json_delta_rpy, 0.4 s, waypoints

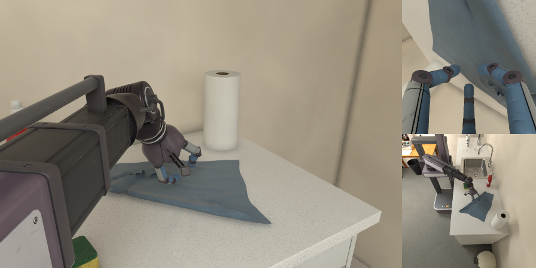R 549 568 984, 54 35 -77, -78 54 -30, 34, tips 0 -25 146, 22 12 147, -21 12 147. Camera 250 -27 1330, 48 80 -37, 86 -51 1

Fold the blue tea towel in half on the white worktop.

{"arm": {"position": {"x": 57.9, "y": -114.2, "z": -7.5}, "rotation": {"roll": 10.9, "pitch": 13.8, "yaw": -21.0}, "thumb": {"thumb_x": 0.0, "thumb_y": 0.6, "thumb_z": 0.0}, "index": {"index_x": 0.1, "index_y": 0.0, "index_z": 0.1}, "middle": {"middle_x": -0.2, "middle_y": 0.2, "middle_z": 0.0}}}
